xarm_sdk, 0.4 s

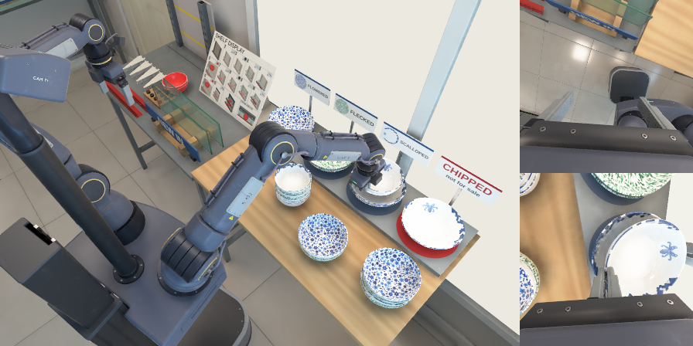R 602 -460 125, 21 -5 -98, 95 -25 21, 3. L 330 307 383, 0 0 -100, 0 -100 0, 110. Base. Camera -150 -604 1084, 50 38 -78, 56 -83 -5
right.set_servo_cartesian([602.0, -459.9, 124.5, 167.8, -0.2, 75.3])
right.set_gripper_position(25)
left.set_servo_cartesian([330.2, 307.3, 382.9, 180.0, 0.1, 0.0])
left.set_gripper_position(850)
base.move(0.0, 0.0, 0.0)

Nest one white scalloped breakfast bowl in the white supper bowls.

right.set_servo_cartesian([605.8, -461.8, 105.5, 166.9, -0.1, 74.8])
right.set_gripper_position(103)
left.set_servo_cartesian([329.7, 307.2, 383.0, 180.0, 0.1, 0.0])
